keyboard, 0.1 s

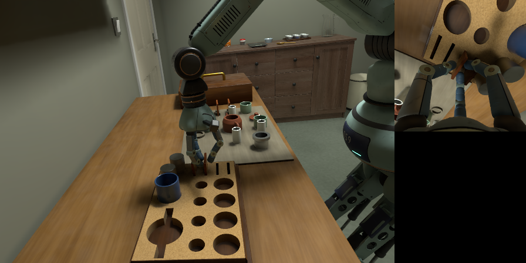R -22 365 628, 5 100 -7, -100 5 5, 19, tips 0 -17 147, 15 9 147, -15 9 147. Base. Camera 437, -4 41 91, 99 11 0

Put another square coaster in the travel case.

> r8 w3 x1
